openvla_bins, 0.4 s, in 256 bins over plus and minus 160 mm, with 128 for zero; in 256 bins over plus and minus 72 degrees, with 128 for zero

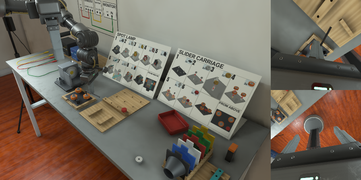R -208 -116 545, 0 83 55, 40 51 -76, 110. L -234 6 1111, 0 83 55, -27 53 -80, 0. Base. Camera 680, 0 -83 -55

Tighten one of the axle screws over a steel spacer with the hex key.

128 128 128 128 128 128 255 80 131 124 127 113 118 0 128 128 128
